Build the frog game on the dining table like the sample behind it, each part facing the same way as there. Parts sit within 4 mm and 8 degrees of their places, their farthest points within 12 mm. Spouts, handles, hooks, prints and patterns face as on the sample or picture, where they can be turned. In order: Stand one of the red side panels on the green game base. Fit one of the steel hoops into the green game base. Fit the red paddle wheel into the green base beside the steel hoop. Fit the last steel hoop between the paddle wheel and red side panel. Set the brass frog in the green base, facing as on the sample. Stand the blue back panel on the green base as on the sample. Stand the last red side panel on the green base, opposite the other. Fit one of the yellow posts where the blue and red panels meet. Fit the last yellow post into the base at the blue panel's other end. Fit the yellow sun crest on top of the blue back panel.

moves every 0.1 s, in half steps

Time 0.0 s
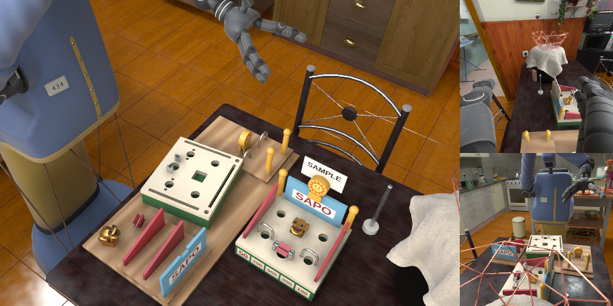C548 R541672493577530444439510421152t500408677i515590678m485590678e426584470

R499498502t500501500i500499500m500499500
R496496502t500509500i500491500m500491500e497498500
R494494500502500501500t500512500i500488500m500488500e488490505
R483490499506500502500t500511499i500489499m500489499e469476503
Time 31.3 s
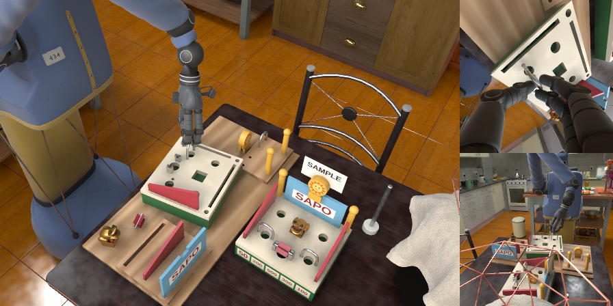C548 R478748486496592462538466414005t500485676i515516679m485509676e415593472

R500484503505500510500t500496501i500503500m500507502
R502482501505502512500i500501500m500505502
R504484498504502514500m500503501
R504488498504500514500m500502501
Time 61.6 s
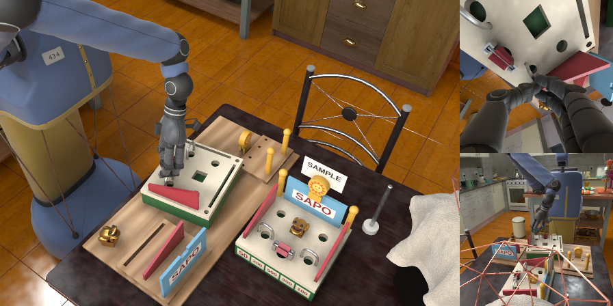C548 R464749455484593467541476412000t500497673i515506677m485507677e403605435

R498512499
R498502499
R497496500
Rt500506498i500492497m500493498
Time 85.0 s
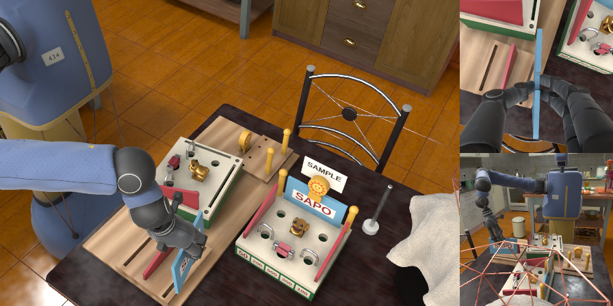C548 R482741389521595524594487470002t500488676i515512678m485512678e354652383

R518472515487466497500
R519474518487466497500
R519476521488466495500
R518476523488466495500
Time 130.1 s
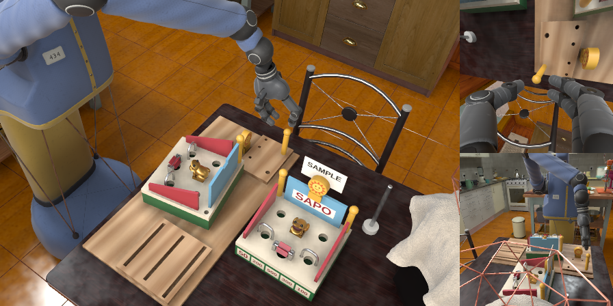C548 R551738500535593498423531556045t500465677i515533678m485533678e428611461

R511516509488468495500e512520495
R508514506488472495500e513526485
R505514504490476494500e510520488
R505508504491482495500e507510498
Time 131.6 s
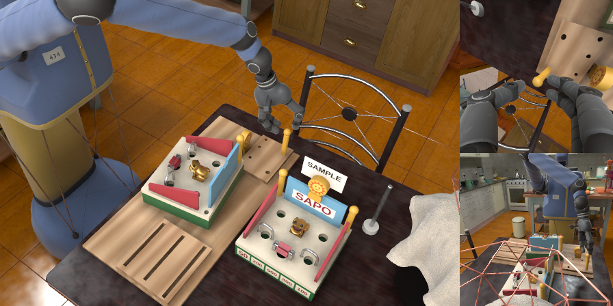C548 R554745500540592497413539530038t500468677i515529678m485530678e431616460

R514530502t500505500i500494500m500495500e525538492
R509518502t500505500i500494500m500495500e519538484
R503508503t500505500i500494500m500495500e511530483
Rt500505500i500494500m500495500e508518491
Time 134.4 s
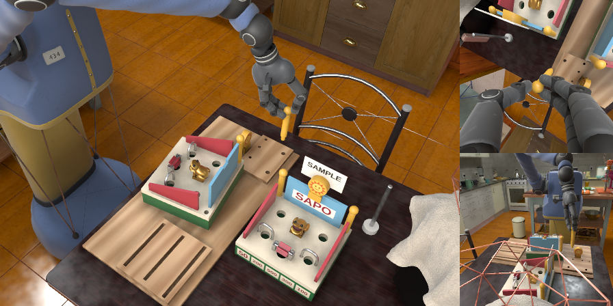C548 R547705476541591498413539530011t500481677i515515679m485517678e408600447

R444458427e438484456
R441464424e435486456
R438472424499498502500e436494449
R434476426e437514432
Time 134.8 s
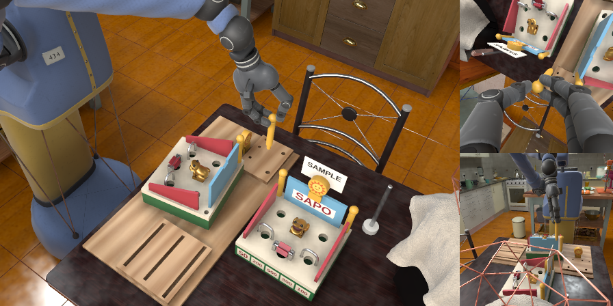C548 R534697458541591498413539529011t500481677i515515679m485517678e392596436

R431484426t500510496i500491496m500493497e434522429
R428494427i500490496m500492497e432514440
R427500431e432522438
R424506436t500511496e432536429
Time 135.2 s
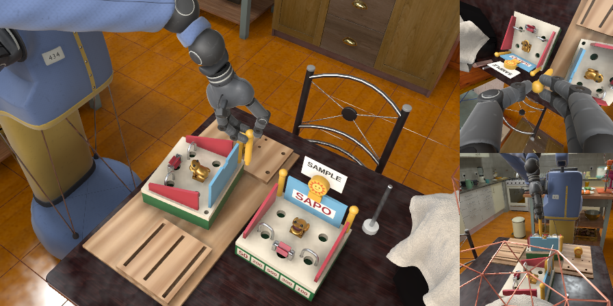C548 R518695441541591498413539529011t500481677i515514678m485516678e375600421

R421518441
R422528450
R422542468e437544442
R429558488e451560437
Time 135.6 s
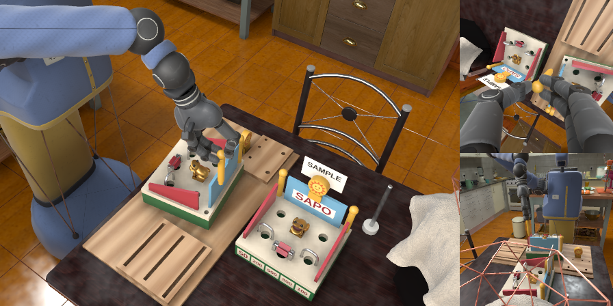C548 R502701430541591498413539529011t500482677i515514678m485516678e359608407

R454576498
R475588505
R491584508
R498572506e515534482
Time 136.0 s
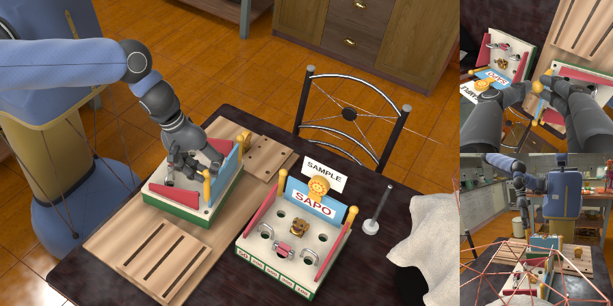C548 R493721430540592498413539529011t500482677i515514678m485516678e358619399

R499556504e512526486
R497538503e507522488
R497522503e505516491
R500508503
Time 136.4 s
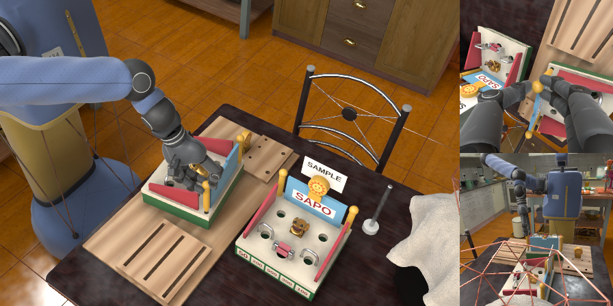C548 R493731430540592498413539529011t500482677i515514678m485516678e360623397

R500500503
hold
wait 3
R499498504
R497502503498500499500
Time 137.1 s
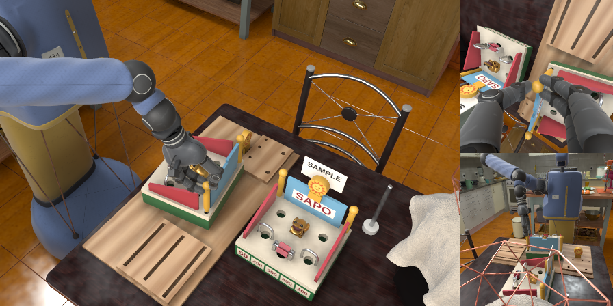C548 R493732430540592498413539529011t500482677i515514678m485516678e360623397

R497502503497500500500
hold
R500500503
R499504502
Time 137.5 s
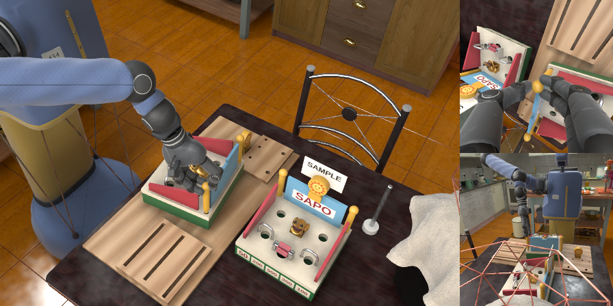C548 R493733430540592497413539529011t500482677i515514678m485516678e360623397

R499506502
R499504504
hold
hold
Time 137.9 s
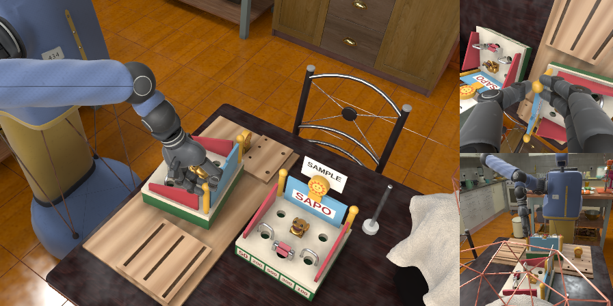C548 R493733430540592497413539529011t500481677i515514678m485516678e361623397

hold
R499502502
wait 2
R500500503t500509497i500493498m500494498
R500498503500498500500t500504499i500497499m500497499
Rt500499500i500501500m500501500
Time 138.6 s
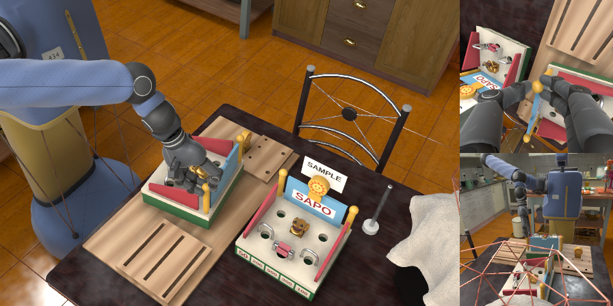C548 R493733430540592497413539528011t500481677i515514678m485516678e360624397

R497498503500502500500t500498500i500502500m500502500
Rt500497500i500503500m500503500
R500494503500500503500t500496500i500504500m500504500
R502484504500500513500t500495500i500509500m500506500
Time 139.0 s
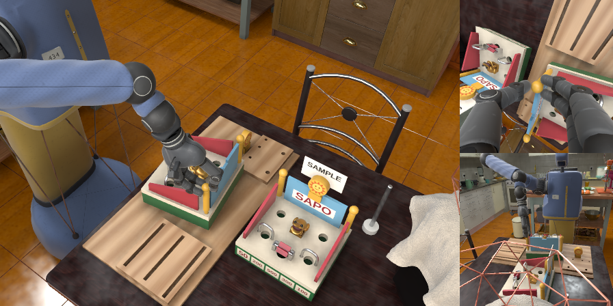C548 R493733429539592497412538529018t500478677i515518678m485520678e361623397

R503474505501500524500t500497499i500506499m500504500
R505474507501500527500t500499500i500504500
R504480508502500523500i500501500
R500484506500500521500
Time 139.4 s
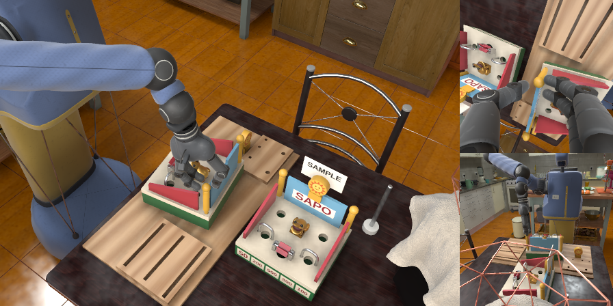C548 R493729430525597498407524529026t500475677i515523678m485523678e371617405

R500484506500500521500
R505486510499500526500e569490540
R505488512501500530500e581504540
R504494511500500521500e556510524
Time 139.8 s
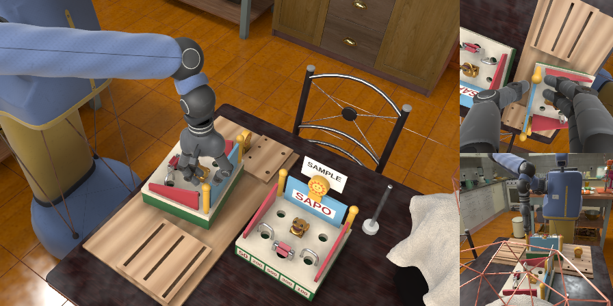C548 R493726432504600500404504529026t500475677i515524678m485523678e384615413

hold
hold
hold
R500496506
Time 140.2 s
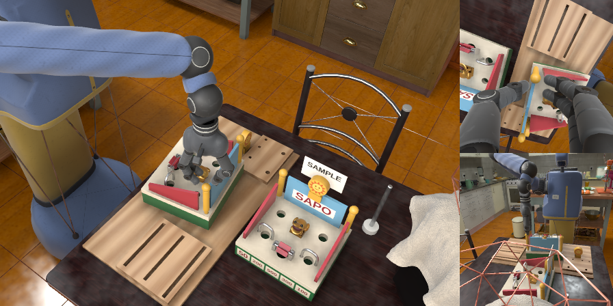C548 R493726432501600499404501529026t500475677i515524678m485523678e387615414

hold
hold
R499498502
hold
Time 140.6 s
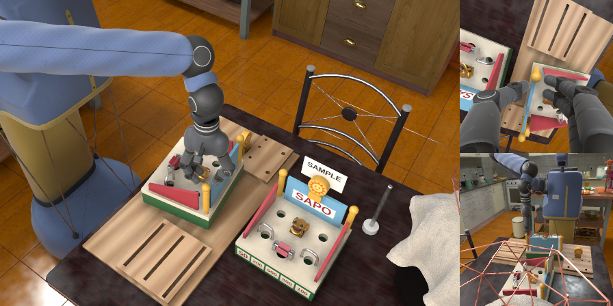C548 R494726432501600499404501529026t500475677i515524678m485523678e387615414

hold
Rt500506500i500495500m500496500
hold
Rt500506500i500495500m500496500
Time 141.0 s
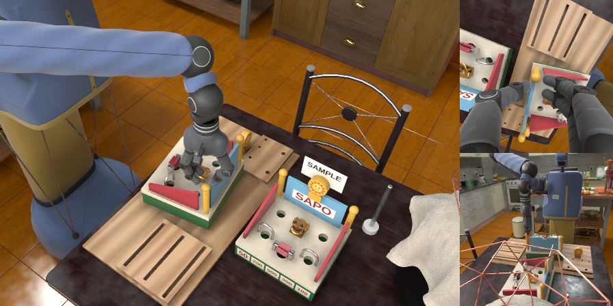C548 R493726432501600499404501529019t500479677i515520678m485521678e387615414

Rt500506500i500495500m500496500
Rt500506500i500495500m500496500
Rt500506500i500495500m500496500
Rt500506500i500494500m500496500
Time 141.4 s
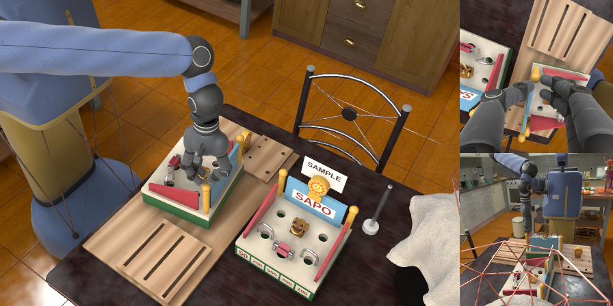C548 R493726432501600499404501529008t500485677i515516678m485517678e387615414

Rt500506500i500495500m500496500
Ri500494500m500496501
Ri500495500m500496501
Rm500495500
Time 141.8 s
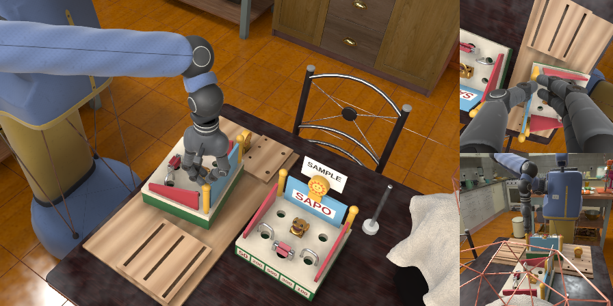C548 R493726432501600499404501529000t500492677i515508678m485512679e387615414

R499500502t500501499i500499499m500498499
R499504502t500504498i500497498m500497498
R499508502t500509496i500493497m500494497
R500512503t500517491i500486494m500487494
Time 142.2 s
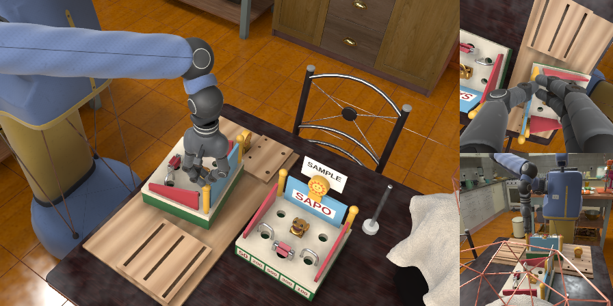C548 R493728432501600499404501529000t500494676i515507677m485508677e387616414

R499516504t500516492i500487494m500489495
R499524504t500512495i500490496m500494498
R500530503t500507497i500494498m500498499
R499536502t500503499i500497499m500501500
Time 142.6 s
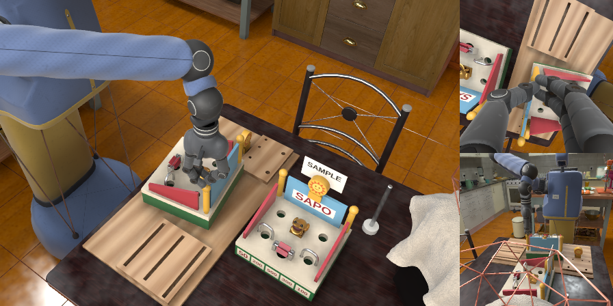C548 R494729432501600499404501529000t500495675i515507677m485506677e388617413

R497542500
R497540500m500499500
R499530502
R497520503
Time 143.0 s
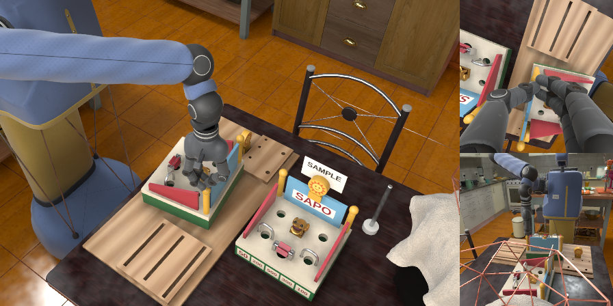C548 R494732432501600498404502529000t500496674i515507677m485508677e389618412

R497506503
R497492503
R497478503
R497474503t500502499i500496499
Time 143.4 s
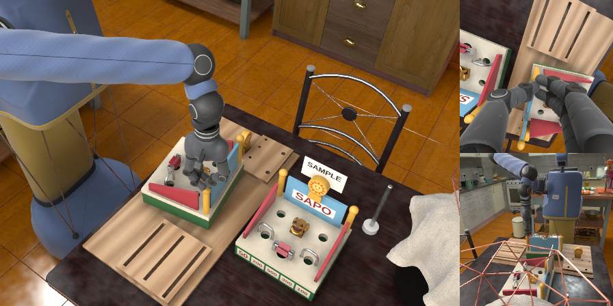C548 R494730432500600499404501529000t500495675i515507677m485508677e388618413

R498482506t500503498m500498499
Rt500504498i500495498m500497499
R500498503t500505498i500494498
Rt500506498m500496499
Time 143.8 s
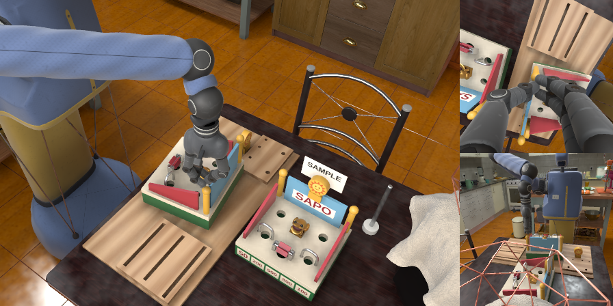C548 R494728432501600499404501529000t500495675i515506677m485507677e387617413

Rt500506497m500496498
Rt500503498i500496498m500499499
Rt500499500i500499500m500502501
Rt500500501m500501501
Rt500501500
R500496503t500499500i500501500m500502500
R500492503t500487501i500512501m500512501
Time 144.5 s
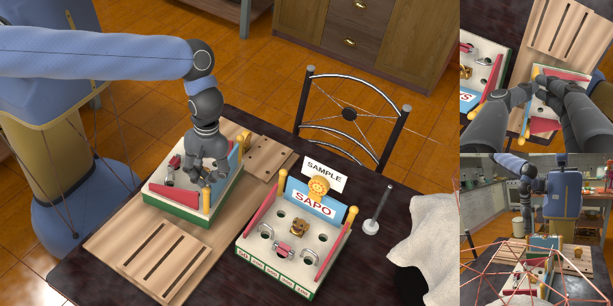C548 R494728432501600499404501529000t500494676i515507678m485508678e387617413

R502486513500502500500t500475501i500520500m500521501e506494508
R507482526t500475500i500525500m500523500
R517480545500504500500t500482500
R527484567500506500500
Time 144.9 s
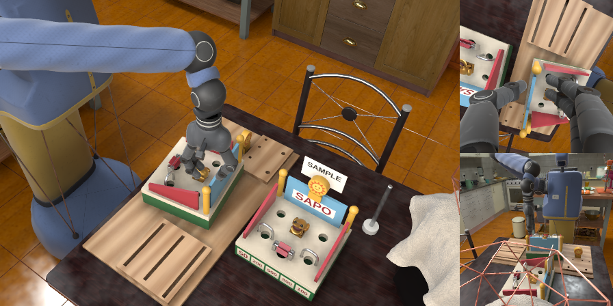C548 R495726436501600499405501531035t500470677i515527678m485529678e390615416

R534492584500506503500t500497500
R538496592500506503500e557502541
R538502595502508501500e557504541
R537506596502508501500e557510541
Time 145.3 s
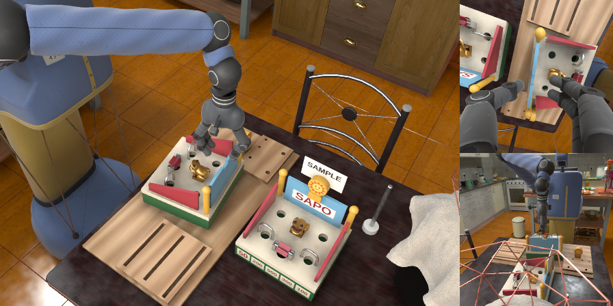C548 R504725456499600500407499537046t500465677i515534678m485534678e402614425

R537508596502508501500
R537512596500508500500
R536516593500506500500
R536522593502506501500
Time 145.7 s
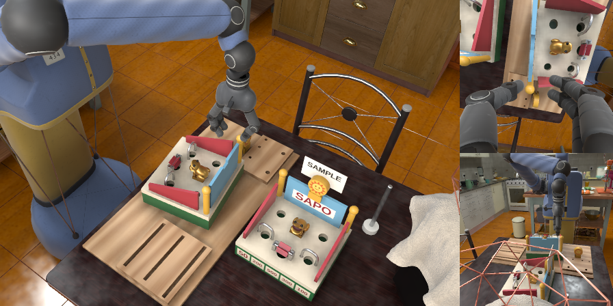C548 R512728477498600500409498542046t500465677i515534678m485534678e415617435

R535526592502508501500e561526546
R533534591502508501500e559528547
R533542585501508498500e558536543
R528554579501508498500
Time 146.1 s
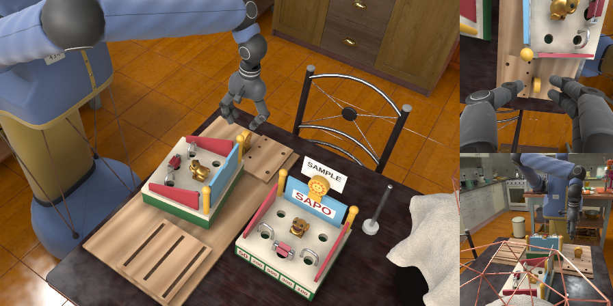C548 R521736497497600501412497547046t500465677i515534678m485534678e428623446

R522558563502506501500
R515560544502506501500
R508554528
R501544514
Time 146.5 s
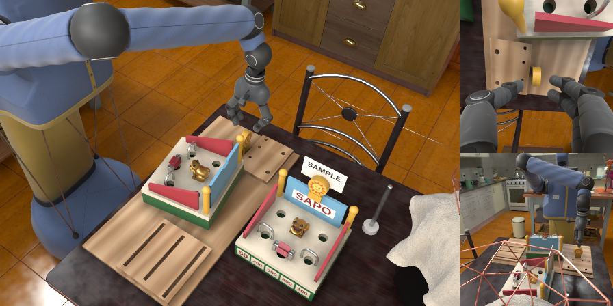C548 R525749507496600502414495551046t500465677i515534678m485534678e437633451

R499528504500502497500
R497514503
R499504502500500500500
hold
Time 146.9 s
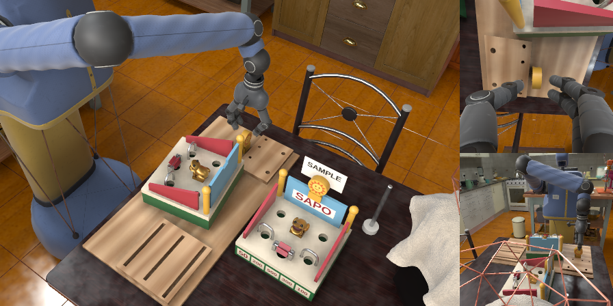C548 R524754508496600502414496552046t500465677i515534678m485534678e438636450

hold
hold
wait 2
R499516504t500506500i500495500m500496501
R496534505
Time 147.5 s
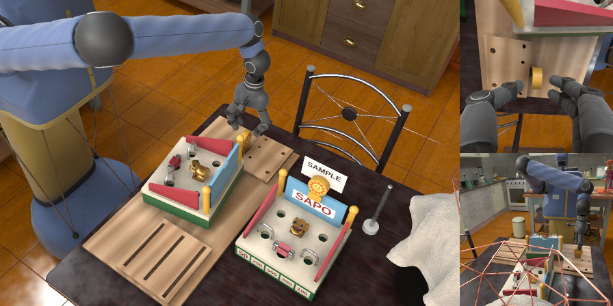C548 R525755508496600502414496552044t500466677i515533678m485533678e439636450

R496546505t500506500i500495500m500495500e514528499
R497546503t500506500i500494500m500494500e513526500
R497532503t500506500i500495500m500494500
R497514503t500506500i500495500m500494500
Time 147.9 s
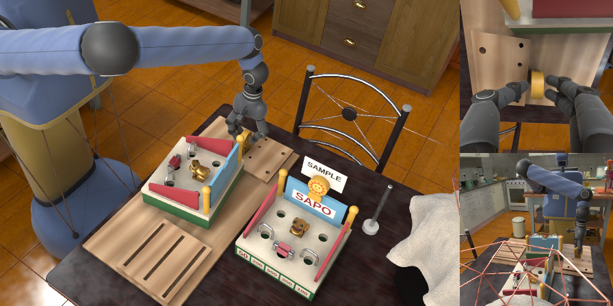C548 R524765508496600502414496552029t500474677i515526678m485527678e441641450

Rt500506500i500494500m500494500
Rt500506500i500495500m500494500
Rt500506500i500494500m500494500
Rt500503500i500494500m500494500
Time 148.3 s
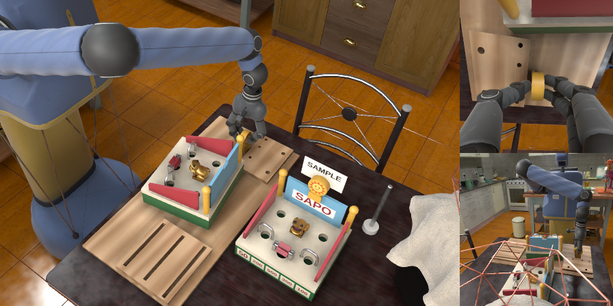C548 R524765508496600502414496552017t500480677i515521679m485521679e441642449

Rt500505498i500496498m500496498
Rt500514494i500490496m500489496
Rt500523489i500484493m500483493
Rt500524488i500482493m500482492
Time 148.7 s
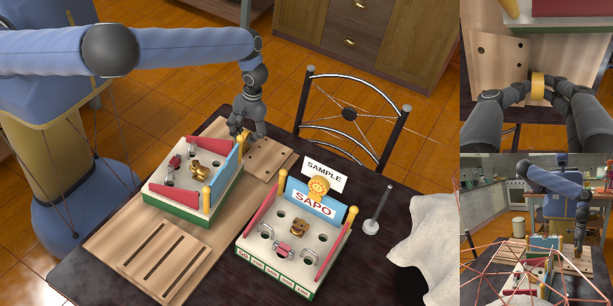C548 R524765508496600502414496552015t500482676i515519678m485519678e441642449

Rt500524488i500481492m500481492
Rt500523489
hold
R500496503
R500492503500502500500
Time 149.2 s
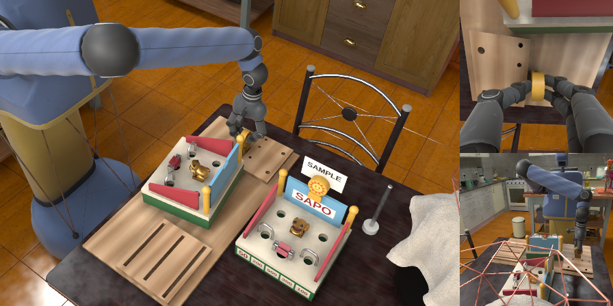C548 R524765508496600502414496552014t500482676i515519678m485519678e441642449

R499484502500508500500
R499476502498514499500
R499470502497522500500
R500464503499530502500
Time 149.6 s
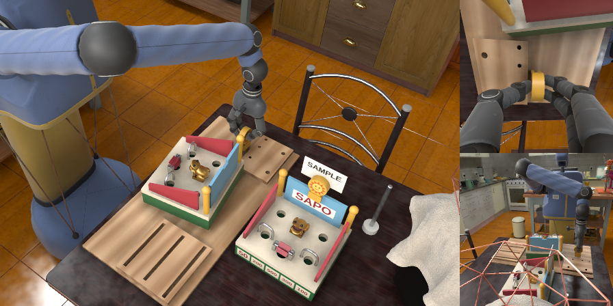C548 R524761508497600501421497561014t500482676i515519678m485519678e440640449

R499458502498534499500
R497456500498536499500
R497456500497536500500e493480505
R498458499497536500500e490462518
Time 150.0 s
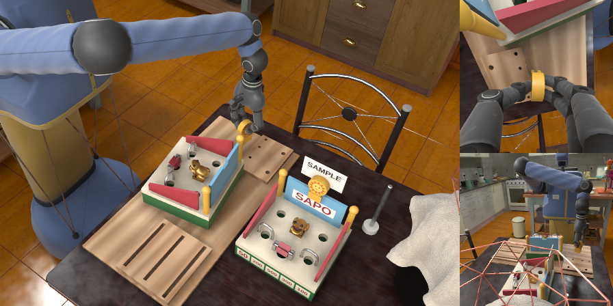C548 R524752507498600501440498580014t500482676i515519678m485519678e437637448

R498456499497536500500e488466511
R497456495499536502500e489478501
R496458492500536500500e486468507
R496458492498536499500e484466510
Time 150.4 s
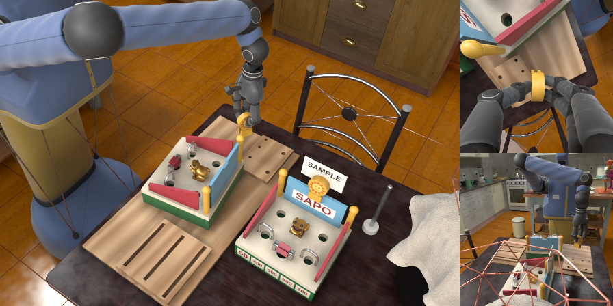C548 R523743505498600501465498594014t500482676i515519678m485519678e434628449

R495456493497536500500e487478502
R495458490497536500500e490486497
R495460488500536500500e483472504
R495462488500536500500e481470504
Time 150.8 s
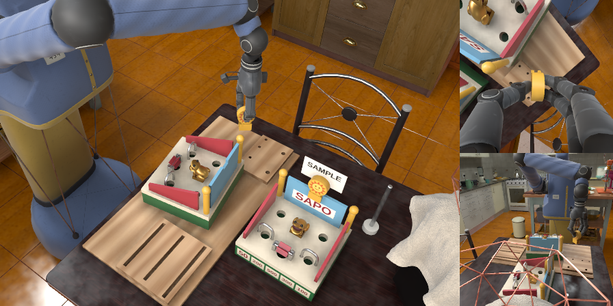C548 R522735503499600500489500599014t500482676i515519678m485519678e429622449

R493460486498534499500e484482497
R493462484498536499500e485486493
R493462484498536499500e482474503
R493462481500536500500e481472504
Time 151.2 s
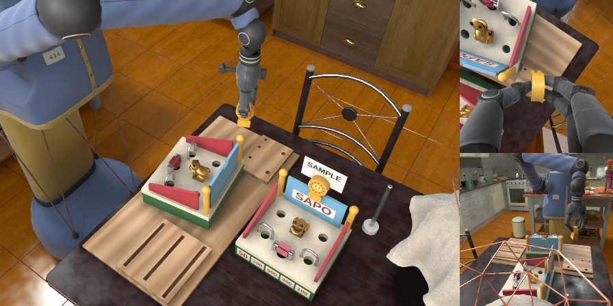C548 R521726499500600500521500598014t500482676i515519678m485519678e424616449

R491464479499536502500e484484494
R491466477498536499500e486492488
R491470477498536499500e479478498
R489470475500536500500e477474502
